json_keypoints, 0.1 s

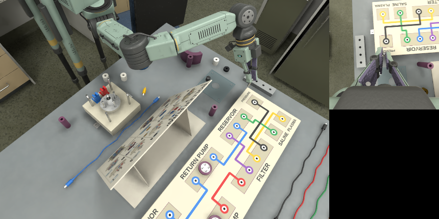R 878 192 130, 53 -4 -85, -7 -100 0, 6. Base. Camera 938 -418 783, -29 37 -88, 75 66 3
{"arm": {"points": [814.7, 196.5, 231.7, 878.7, 205.4, 129.7, 876.8, 179.0, 129.6]}, "base": [0.0, 0.0, 0.000]}

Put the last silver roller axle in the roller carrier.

{"arm": {"points": [783.6, 154.5, 228.9, 845.5, 158.8, 125.7, 843.5, 138.9, 125.6]}, "base": [-0.1, -0.1, 0.000]}
